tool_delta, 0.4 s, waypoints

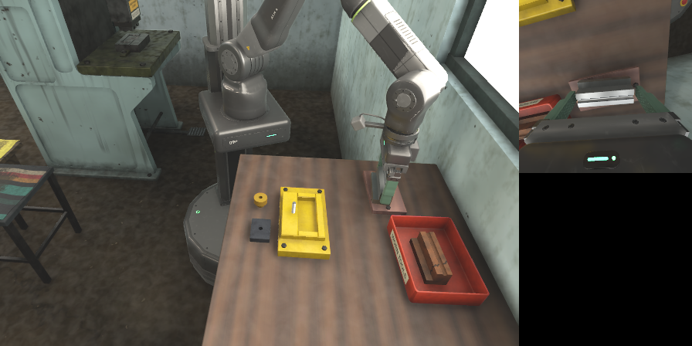R 294 528 596, 0 100 0, 20 -1 98, 110. Camera 568, 0 65 76, 100 0 0

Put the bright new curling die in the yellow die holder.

R500499500501500500478
